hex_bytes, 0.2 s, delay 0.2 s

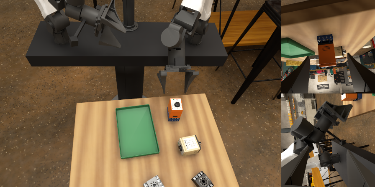R -56 440 540, 94 30 -17, -27 95 16, 75. L 144 588 435, 5 65 -76, 100 -3 4, 75. Camera 658, 2 81 58, 100 -3 0

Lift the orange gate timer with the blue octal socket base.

7F28008067FF7EA7EE000800800800800800800000
